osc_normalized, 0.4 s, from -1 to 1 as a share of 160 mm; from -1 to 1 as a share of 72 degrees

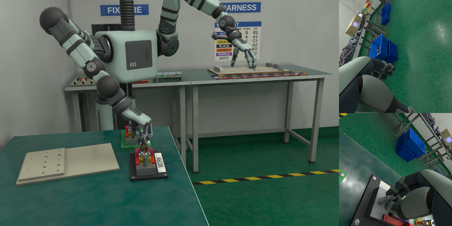R 527 -292 57, 0 0 -100, 79 62 -1, 1, tips 10 33 104, 20 51 105, 5 43 103, -9 34 50. L 481 288 236, 0 0 -100, -100 0 0, 81, tips 13 10 103, 18 -89 104, 3 -89 105, -11 -90 102. Base. Camera 1299 -836 416, -73 63 -27, 66 75 -3

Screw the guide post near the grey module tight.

[0.003, 0.003, 0.001, -0.005, -0.003, -0.040, 1.00, -0.003, -0.012, 0.004, 0.000, 0.000, 0.000, 0.000, 0.000, 0.000, 0.000, 0.005, -0.010, 0.003, 0.000, -0.001, 0.000, 0.000, 0.000, -1.00, 0.000, 0.000, 0.000, 0.000, 0.000, 0.000, 0.000, 0.000, 0.000, 0.000, 0.000, 0.000, 0.000, 0.000, 0.000]
